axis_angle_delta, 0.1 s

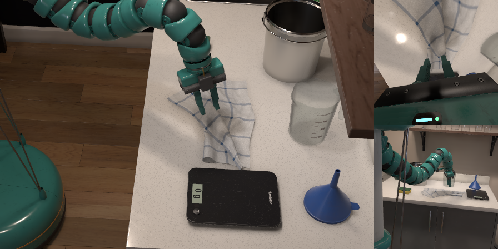R 314 -838 1002, 9 -27 -96, 90 -39 19, 28. Camera -555 -1633 2078, 51 51 -70, 73 -68 4

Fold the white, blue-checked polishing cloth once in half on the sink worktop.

position: 0.4 1.8 -0.3; rotation: 0.57 0.37 0.73 4.1
